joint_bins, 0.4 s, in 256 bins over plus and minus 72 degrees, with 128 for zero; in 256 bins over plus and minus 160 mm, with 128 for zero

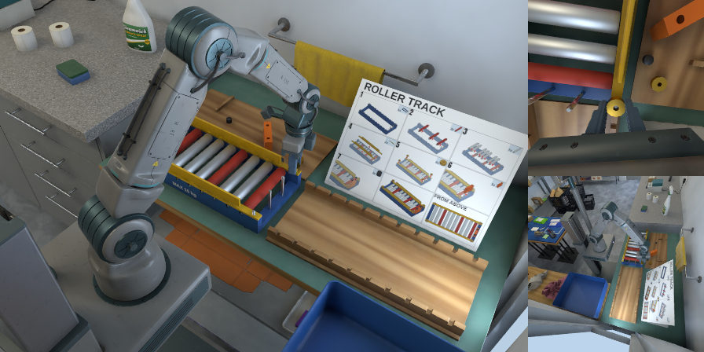R joints 16 31 3 106 -2 43 -115, 539 -120 78, 0 0 -100, 98 22 0, 27. Torso joints 475. Base. Camera -247 -539 912, 59 39 -70, 56 -83 1

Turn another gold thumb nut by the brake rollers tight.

125 128 124 128 131 128 135 0 128 128 128 128
